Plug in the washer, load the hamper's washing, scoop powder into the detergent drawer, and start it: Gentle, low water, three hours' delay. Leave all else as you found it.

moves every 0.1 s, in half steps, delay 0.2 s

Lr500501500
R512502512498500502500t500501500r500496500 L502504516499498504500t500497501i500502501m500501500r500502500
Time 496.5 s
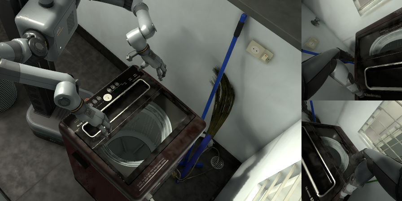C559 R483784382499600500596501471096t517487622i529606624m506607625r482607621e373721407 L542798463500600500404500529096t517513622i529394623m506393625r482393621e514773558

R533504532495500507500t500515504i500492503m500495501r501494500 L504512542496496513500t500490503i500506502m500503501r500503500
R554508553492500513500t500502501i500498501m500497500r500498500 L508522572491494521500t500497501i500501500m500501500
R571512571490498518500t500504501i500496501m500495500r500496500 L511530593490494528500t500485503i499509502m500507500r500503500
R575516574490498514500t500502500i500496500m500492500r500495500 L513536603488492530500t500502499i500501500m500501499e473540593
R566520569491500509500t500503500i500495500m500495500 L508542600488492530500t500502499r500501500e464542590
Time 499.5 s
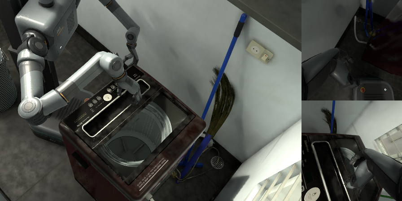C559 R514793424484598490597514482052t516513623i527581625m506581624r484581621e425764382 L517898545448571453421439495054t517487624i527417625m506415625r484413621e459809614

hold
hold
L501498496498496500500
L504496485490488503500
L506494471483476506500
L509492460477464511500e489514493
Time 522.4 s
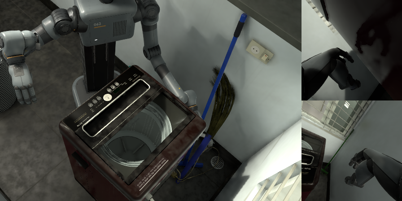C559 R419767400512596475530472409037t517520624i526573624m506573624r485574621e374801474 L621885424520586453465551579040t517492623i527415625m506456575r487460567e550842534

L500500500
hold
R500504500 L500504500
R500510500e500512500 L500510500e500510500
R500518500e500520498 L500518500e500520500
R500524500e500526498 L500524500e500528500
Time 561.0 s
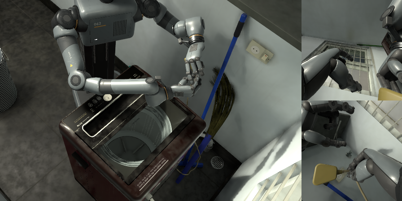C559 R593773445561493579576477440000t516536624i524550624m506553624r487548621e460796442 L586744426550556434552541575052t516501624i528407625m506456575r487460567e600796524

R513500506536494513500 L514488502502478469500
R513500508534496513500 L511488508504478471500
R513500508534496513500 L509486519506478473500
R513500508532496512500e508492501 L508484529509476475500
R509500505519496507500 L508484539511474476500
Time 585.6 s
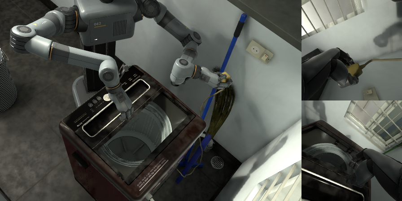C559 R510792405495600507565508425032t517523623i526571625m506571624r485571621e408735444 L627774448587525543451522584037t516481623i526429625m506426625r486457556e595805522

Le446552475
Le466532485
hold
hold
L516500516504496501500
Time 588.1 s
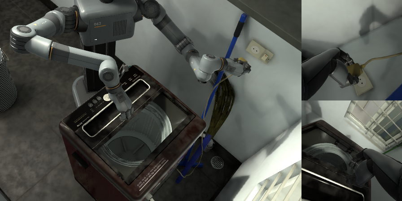C559 R510792405495600507565508425032t517523623i526571625m506571624r485571621e408735444 L653777475563527573425499566037t517481623i526429625m506426625r486457556e591812525

L545498550
L555498563502500500500
L553498561504500501500
L539498545
L524498529
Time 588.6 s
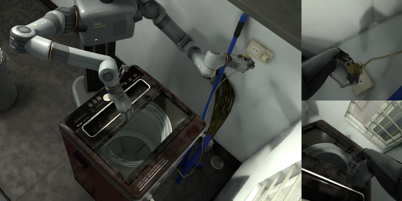C559 R510792405495600507565508425032t517523623i526571625m506571624r485571621e408735444 L663777485563526573425498566037t517482623i526429625m506426625r486457556e594813534

L514498516
L510498511
L505500507
hold
hold
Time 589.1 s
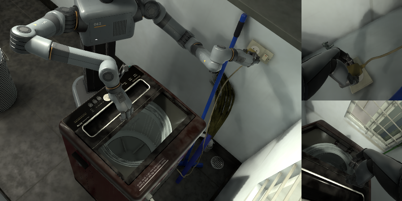C559 R510792405495600507565508425032t517523623i526571625m506571624r485571621e408735444 L668777491563526573425497566037t517482623i526429625m506426625r486457556e594813538

hold
hold
hold
hold
hold
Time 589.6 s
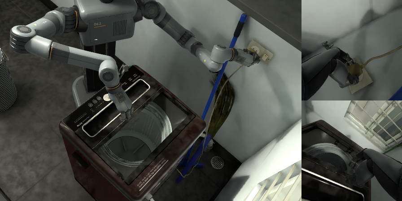C559 R510792405495600507565508425032t517523623i526571625m506571624r485571621e408735444 L668777491563525573425497566037t517482623i526429625m506426625r486457556e594813538

L503498506t503462487i498520494m500518493
L505498509500502498500t505453480i498525492m500523491
L506500511t505452479i498526491m500524490
L505500509t506450478i498529491m500526490
L507498507i498529490
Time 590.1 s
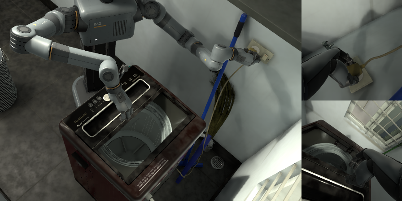C559 R510792405495600507565508425032t517523623i526571625m506571624r485571621e408735444 L669777493564525573425498566037t517481623i526429625m506426624r486457556e594813539

L507498507
L505500509t506450477m500526489
L505498509
hold
hold
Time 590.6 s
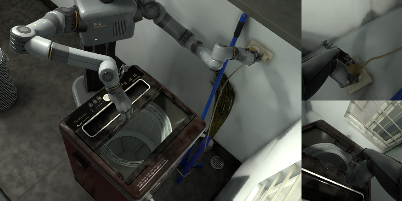C559 R510792405495600507565509424032t517523623i526571625m506571624r485571621e408735444 L671777494564525573425498567036t517481623i526430625m506426625r486457556e594813540

hold
hold
hold
hold
hold
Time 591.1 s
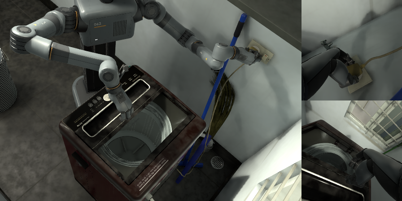C559 R510792405495600507565508425032t517523623i526571625m506571624r485571621e408735444 L671777494564525573425498567036t517481623i526429625m506426625r486457556e595813540

L505498509
L510498515502498500500
L513498518
L515498520
L517498522
L518498524
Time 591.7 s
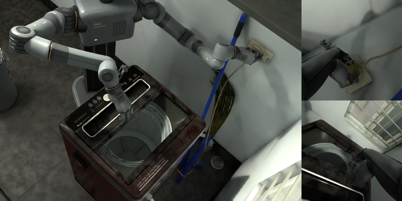C559 R510792404495600507565509424032t517523623i526571625m506571624r485571621e408735444 L672777495563525573425497566036t517481623i526430625m506426625r486457556e595813541

R503498506 L520498527e505496522
L523500531
R507496509 L525500533
L527500535
R509496509 L525500535500498498500
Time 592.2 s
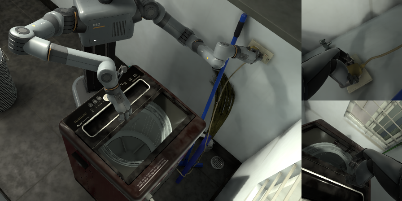C559 R509792404495600507565509424032t517523623i526571625m506571624r485571621e408735444 L673777496564525573426497567036t517481623i526430625m506427625r486457556e595813543

L523500533
L523498531
hold
hold
R508494511 L521498531
hold
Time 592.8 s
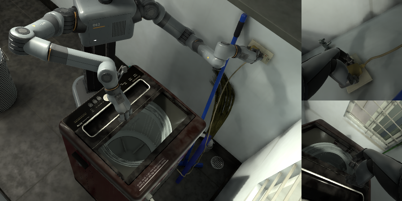C559 R509792404495600507565509424032t517523623i526571625m506571624r485571621e408735444 L674777497564525573426497567036t518481623i526430625m506427624r486457556e595813543

L516498524
L508498517
R505496509 L504498512
L499498508
R499498504 L497498505
L494498501
R495496505 L494498501
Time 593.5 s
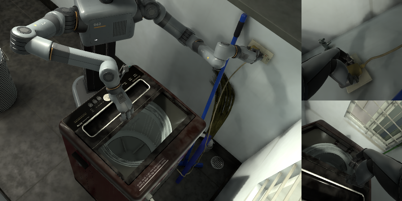C559 R511792405495600507565509424032t517523623i526571625m506571624r485571621e409735444 L674777497564525573425497566036t517481623i526430625m506426625r486457556e595813543

R492496503 L494498501
hold
R494498501 L494498501
L494498499t504461486i498522493m500520492
Lt501486497i499508498m500507498
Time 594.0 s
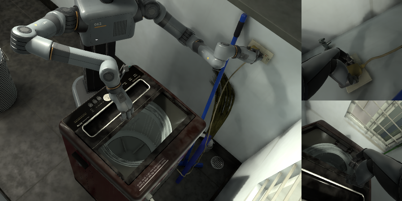C559 R511792405495600507565509425032t517523623i526571625m506571624r485571621e408735444 L674777497563525573425498566036t517481623i526430625m506426625r486457556e595812542

Lt500501500i500499500m500499500
R496500501 Lt500501500i500499500m500499500
L494498499500502500500t500502500i500499500m500499500
Lt500502500i500499500m500499500
Lt500505500i500496500m500496500r500501502
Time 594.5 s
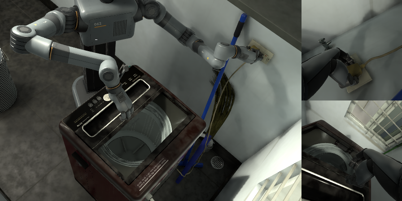C559 R510792405495600507565508425032t517523623i526571625m506571624r485571621e408735444 L673777496563525573425498566042t517483623i526427625m506423625r486457556e595813542

R500500500 L498500502t500508499i501490499m500490499r500501505
R502500500 L501500504t500511500i501486499m500485499r500501505
Lt500509500i501488499r500501505
Li501494500m500496500r500501505
Lt500502500m500502500r500501505
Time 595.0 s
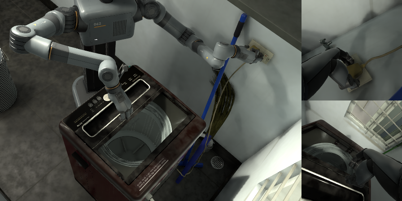C559 R510792405495600507565508425032t517523623i526571625m506571624r485571621e408735444 L673777496564525573425498566064t517493623i527414624m506410624r487458561e595813542

hold
hold
L490500489t500501500i500498500m500499500
L479500477
L466500462
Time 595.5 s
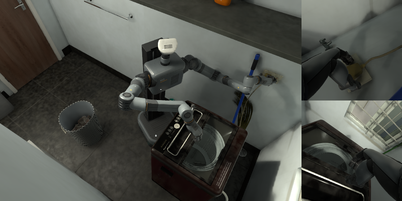C556 R566787379494600506573508432032t517523623i526571625m506571624r485571621e461730407 L718772487556525579419498558070t517497623i527410625m506410624r487460566e636807524

R500500500 L464500445m500499500
L470500431
L478500427500498500500
L488498450
hold
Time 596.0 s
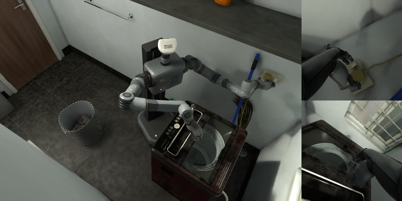C556 R567787379494600506573508432032t517523623i526571625m506571624r485571621e461730407 L711772473556525579419498558072t516497623i528409625m506409624r487460567e636806513

L500500500
hold
hold
hold
L500500498
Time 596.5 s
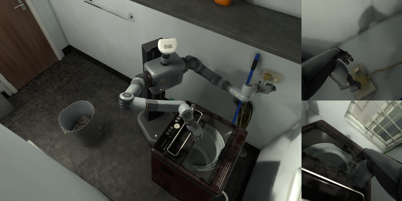C556 R567787379494600506573508432032t517523623i526571625m506571624r485571621e461730407 L710772469555525580418498557072t516497623i528409625m506409624r487460567e636806511

hold
L500500500
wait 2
Lt501500500
Lt516492502i501491499m500496501r500500501
Lt545467495i502477494m500483500r500501516
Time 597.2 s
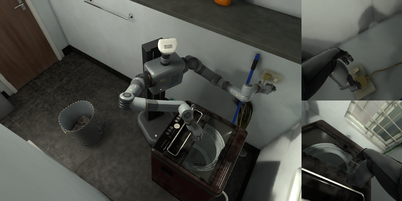C556 R567787379494600506573508432032t517523623i526571625m506571624r485571621e461730407 L710772469555525580418498557072t517497623i528409625m506409624r487460567e636806511

Lt555442478i504461482m500461494r499474547
Lt536426460i504463477m500453484r494423545
Lt497430456i503475481m500465483r492404514
Lt483456472i501488489m500483488r493428487
Lt484481489i501495495m500490491r497470483
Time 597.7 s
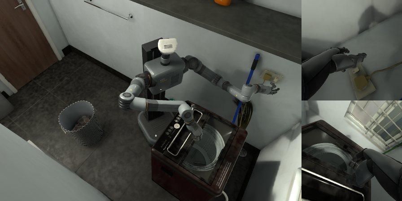C556 R567787379494600506573508432032t517523623i526571625m506571624r485571621e461730407 L710772469555525580418498557041t577418587i533363602m506358612r482391619e636806511

Lt493497500i499508509m500502501r499490491
Lt496512508i496537526m500538518r502518511
Lt489527512i493570528m500587506r507569513
Lt478539509i492578514m500592470r508594480
Lt468542498i495553501m500559451r506572454
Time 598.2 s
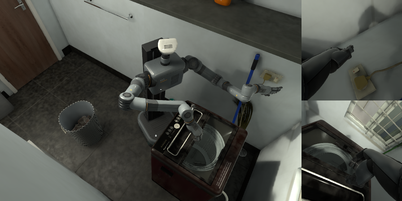C556 R567787379494600506573508432032t517523623i526571625m506571624r485571621e461730407 L710772469555525580418498557000t557411583i529396624m506397625r482389617e636806511

Lt477529495i498525496r502529455
Lt485517494
Lt491506494i500501500m500501496r500500492
L506500502502502498500t496502497
L532504509504512494500t498502499
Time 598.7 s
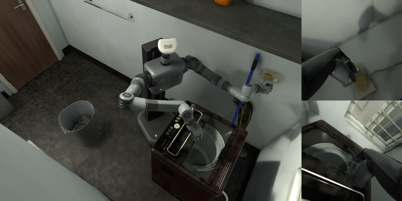C556 R567787379494600506573508432032t517523623i526571625m506571624r485571621e461730407 L710772469555525580418498557000t526454582i524450625m506456575r487460568e636806511

L563508518506522492500t499501499i500502499
L579508523508526490500t499500499
L577508527508526490500t499499499
L559506530506518492500t499499500i500499500
L537500533
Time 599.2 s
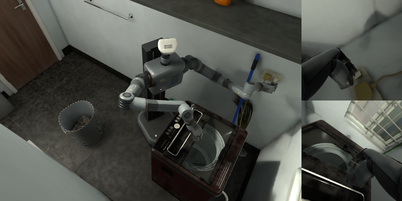C556 R567787379494600506573508432032t517523623i526571625m506571624r485571621e461730407 L726773473570516570429500570000t524457581i523453624m506456575r487460566e637806522

L521498529
L515498524
L511500518
L511500516
L513500520
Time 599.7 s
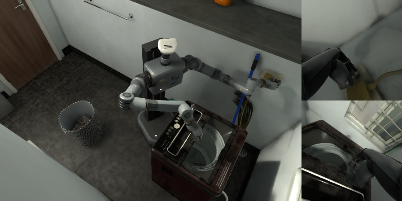C556 R566787379494600506573508432032t517523623i526571625m506571624r485571621e461730407 L732773479572514568432500573000t524457581i523453624m506456575r487460566e637806528

L515500522i500498501
L513500522500498500500
R504498506 L511500520
R506496508 L504500510
R506496508 L496500498e504494496
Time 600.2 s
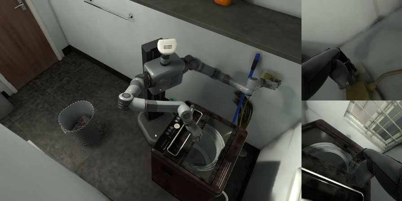C556 R566787378494600506572508432032t517523623i526571625m506571624r485571621e461730407 L732773479573514567432500574000t524457581i523453624m506456575r487460566e637806529

L481500477
L466502453
R496502496 L456500435i500501500
R492502494 L458498433i500502499
R492500496500502500500 L473498457
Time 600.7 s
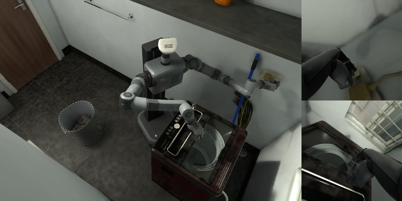C556 R568786380494600506573508432032t517523623i526571625m506571624r485571621e462730407 L727774473572514568431500572000t524456581i524451624m506456575r487460566e637806524

L489500484
L500502502i500501500
R504500504 L502500506i500500501
L502500504
R502500498500498500500 L500500504
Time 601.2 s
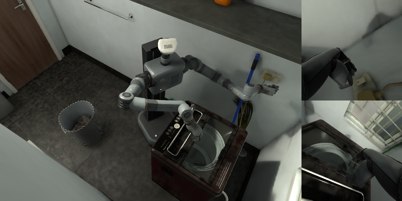C556 R566786379494600506572508431032t517523623i526571625m506571624r485571621e461730407 L723774467572514568431500573000t524456581i524453624m506456575r487460566e637806520

Lt500499507i501492502m500500504r500500501
L500498502t498508527i502474505m500498521r500501513
R500500502 Lt495531541i504454502m500477541r500492537
Lt494554532i504455499m500445543r497456552
Lt496544515i503467495m500447526r495439539
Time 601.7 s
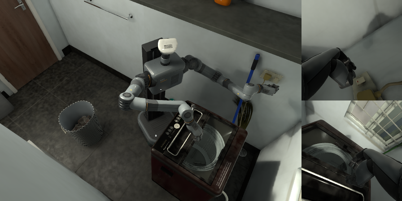C556 R567787379494600506573508432032t517523623i526571625m506571624r485571621e461730407 L723773467572514568431500573007t521464608i526428629m506453599r487461584e637806520

Lt498527500i502481495m500465508r496449515
Lt499511498i501491497m500482500r498473500
Lm500491499r499487498
hold
hold
